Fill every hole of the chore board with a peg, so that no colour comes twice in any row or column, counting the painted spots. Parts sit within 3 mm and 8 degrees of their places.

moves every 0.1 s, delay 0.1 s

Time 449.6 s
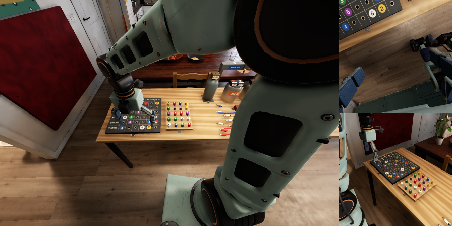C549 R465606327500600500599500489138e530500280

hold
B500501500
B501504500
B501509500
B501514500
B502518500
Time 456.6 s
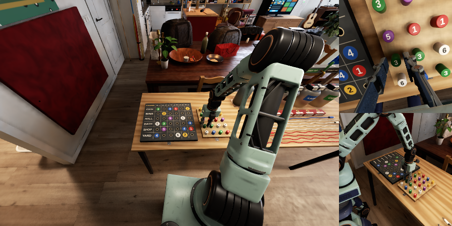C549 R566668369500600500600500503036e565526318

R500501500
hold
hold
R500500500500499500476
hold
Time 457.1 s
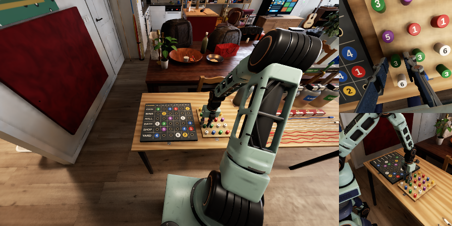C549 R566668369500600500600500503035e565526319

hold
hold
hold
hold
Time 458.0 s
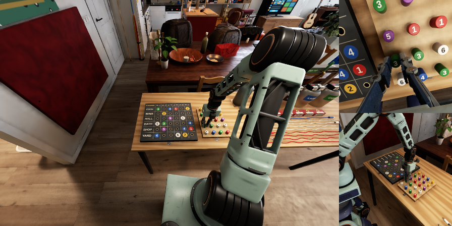C549 R566665369500600500600500504021e565525317

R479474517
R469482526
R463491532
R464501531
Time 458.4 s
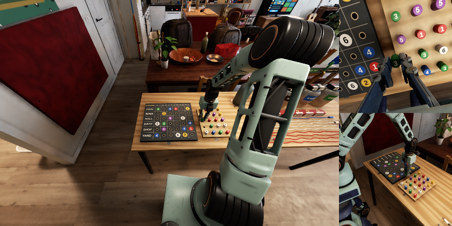C549 R555654377500600499600500504021e557522318

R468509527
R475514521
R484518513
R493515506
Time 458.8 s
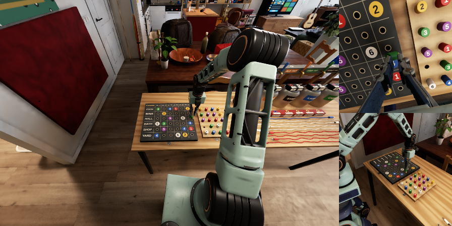C549 R543657387500600499600500504012e552528324

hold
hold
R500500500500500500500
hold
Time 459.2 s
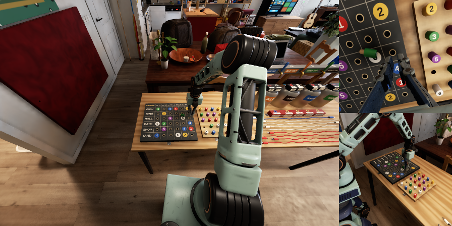C549 R541661388500600500600500504012e551531327

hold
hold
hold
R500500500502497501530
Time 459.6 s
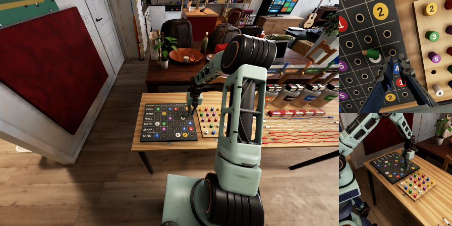C549 R541661388500600499600500504012e551531327

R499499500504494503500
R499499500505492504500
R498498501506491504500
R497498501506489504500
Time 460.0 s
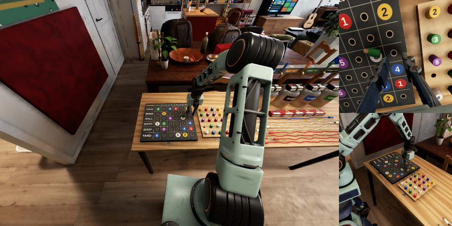C549 R541661388496600505599503513042e556529324

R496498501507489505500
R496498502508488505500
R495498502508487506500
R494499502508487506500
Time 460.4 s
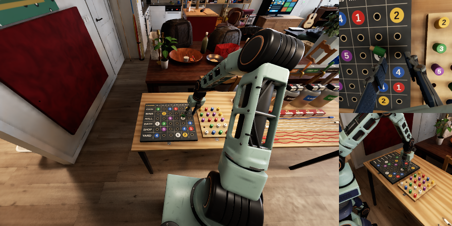C549 R540660389489598514596507529042e561527321

R494499502508487506500
R492500502508486506500
R493501502509486506500
R493502502509485507500
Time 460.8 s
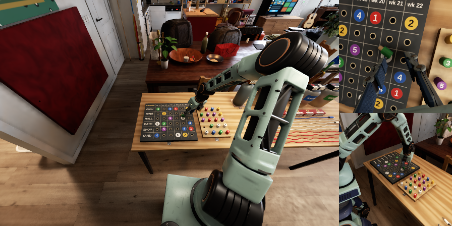C549 R537659390477595522587510549042e572529318

R494503501509485507500
R495503501509486507500
R495503501509486506500
R496503501508487506500
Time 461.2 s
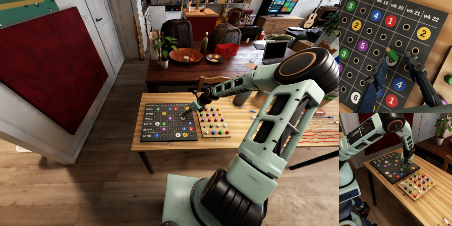C549 R534661390460588528571510570042e592540314

R497503501508487506500
R497502501508488506500
R497502500507488505500
R498501500507489505500
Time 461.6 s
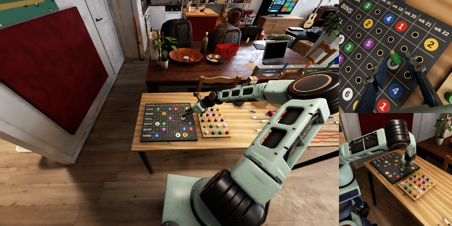C549 R532661391448580529555506583042e605553311

R499501500506491505500
R499501500505492504500
R499501501505493503500
R499501500503496502500
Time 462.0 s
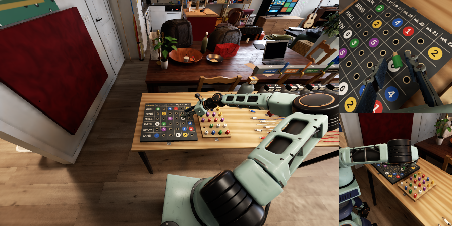C549 R532662391440575528544502590042e611562308

hold
hold
hold
R500503500
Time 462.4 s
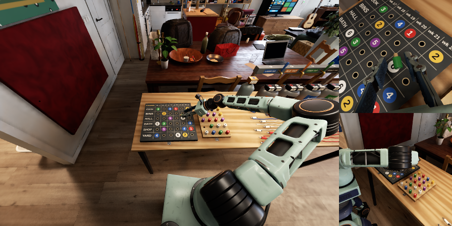C549 R532662391438573528540500591042e613566307

R500506500
R501510500
R501513500
R501511500
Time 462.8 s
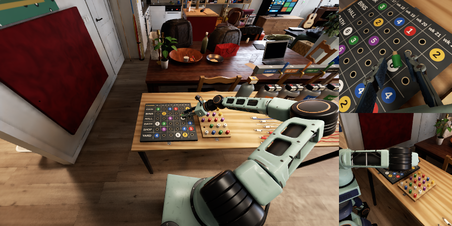C549 R532665391438573528541500591042e613567307

R500507501
hold
R500501500
hold
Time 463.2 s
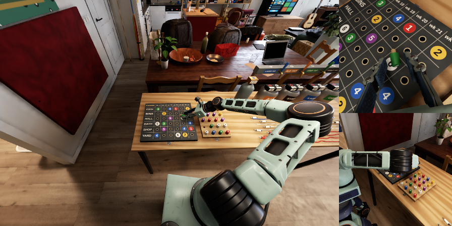C549 R532668391438573528541500591042e613570308

hold
R500500500500500500470
hold
hold
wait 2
